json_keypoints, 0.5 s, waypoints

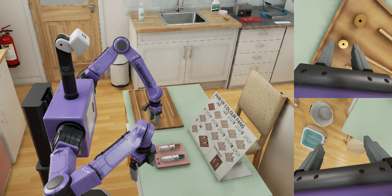R 383 -317 1052, 0 0 -100, 68 73 0, 94. L 463 264 846, 0 0 -100, -51 86 0, 42. Base. Camera 372 -1056 1910, 3 83 -56, 100 -3 1
{"right": {"points": [382.7, -317.1, 1171.7, 344.5, -358.8, 1051.5, 421.8, -275.0, 1051.9]}, "left": {"points": [462.7, 263.7, 965.7, 446.7, 290.2, 845.7, 478.5, 237.0, 845.6]}, "base": [0.0, 0.0, 0.000]}

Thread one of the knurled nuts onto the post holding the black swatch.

{"right": {"points": [382.6, -316.6, 1171.9, 344.3, -358.5, 1051.8, 421.6, -274.7, 1052.1]}, "left": {"points": [461.9, 264.8, 943.5, 445.8, 291.4, 823.5, 477.6, 238.2, 823.5]}, "base": [0.1, -0.1, 0.000]}
